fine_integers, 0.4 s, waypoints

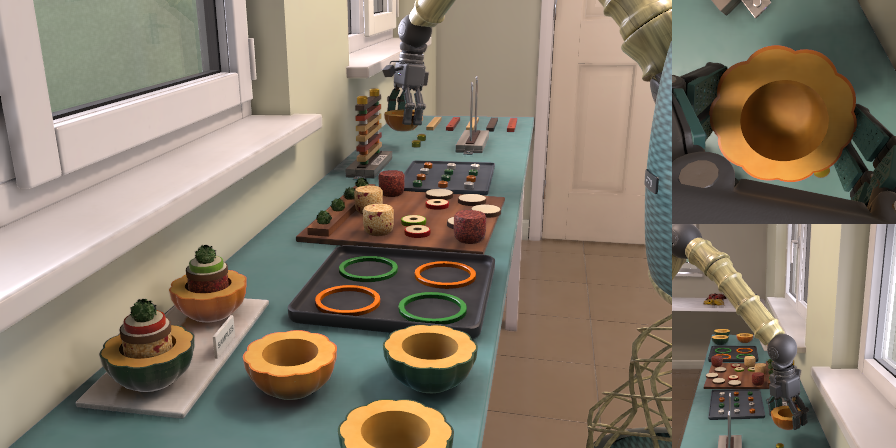R 627 -717 84, 13 6 -99, 42 -91 0, 100. Camera 572 1181 431, 12 -94 -32, -99 -12 -4
62704,-71684,8374,-30303,-6613,-2216,10002

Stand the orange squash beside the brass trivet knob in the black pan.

57093,-59092,13760,-30179,-6720,-2126,9625
